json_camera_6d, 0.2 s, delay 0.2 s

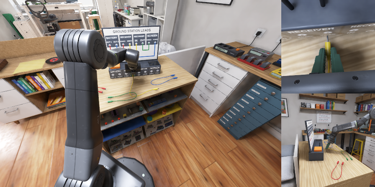R -63 -153 840, -7 33 94, 99 -12 11, 10. Base. Head -60 45. Camera 540, 0 -71 -71
{"arm": {"position": [-0.063, -0.153, 0.840], "rotation": [-0.146, -0.937, 0.317, 0.987, -0.116, 0.113], "gripper": 0.010}, "base": [0.000, 0.000, 0.000], "head": [-1.046, 0.784]}

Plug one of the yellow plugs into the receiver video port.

{"arm": {"position": [-0.062, -0.155, 0.842], "rotation": [-0.147, -0.929, 0.339, 0.987, -0.116, 0.112], "gripper": 0.000}, "base": [0.000, 0.000, 0.000], "head": [-1.045, 0.784]}
